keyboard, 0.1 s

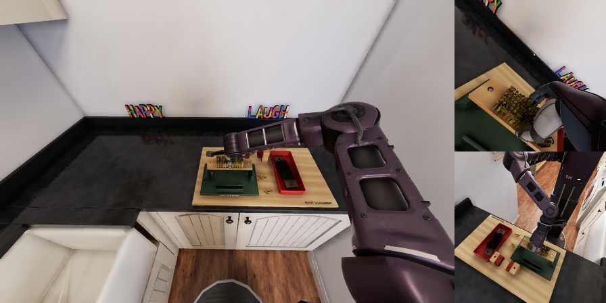R 10 475 430, 0 100 1, 2 -1 100, 44, tips 12 11 105, 19 67 105, 5 67 105, -8 36 47, -17 32 46. Camera 622, 0 70 72, 100 0 0

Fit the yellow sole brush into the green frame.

> f15 x15
